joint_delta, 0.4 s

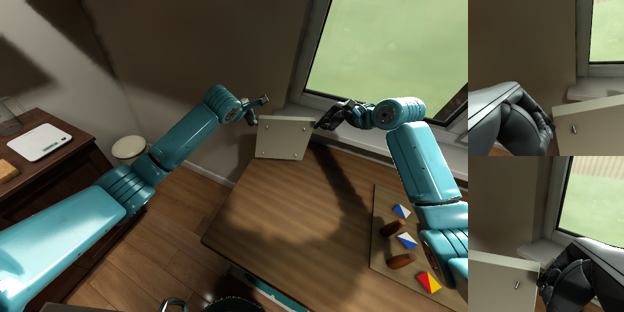R joints 46 28 -19 87 42 -68 40, 641 -223 991, 15 52 -84, 98 -22 4, 0, tips 21 44 80, 17 51 125, 6 43 74. L joints 58 5 -44 78 19 -68 70, 642 -20 990, 15 -52 -84, -97 -23 -4, 0, tips 21 -44 80, 17 -51 125, 6 -43 74. Torso joints 327. Base. Head 5 48. Camera 140 7 1381, 66 6 -74, 9 -100 0

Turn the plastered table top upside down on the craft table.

R500494497503505502501500t500500500i501498499m499500500 L500494498500504507500500t501499500i501502499m500500500 B500500500
